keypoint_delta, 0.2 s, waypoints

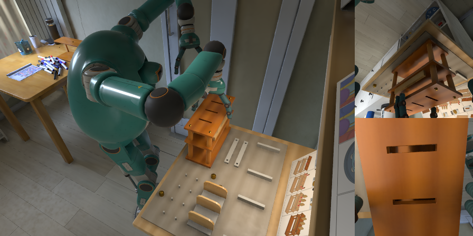R 104 560 676, 1 100 -2, -88 2 47, 124, tips 0 -71 146, 12 70 147, -12 70 147. L 43 503 900, 10 87 -49, 99 -3 16, 126, tips 0 75 145, 12 -74 147, -12 -74 147. Base. Camera 753, -3 66 75, 100 5 0

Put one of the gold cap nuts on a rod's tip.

R500495500504499498496499502t500500499i500500499m500500500 L500500500500499500500499501 B500500500
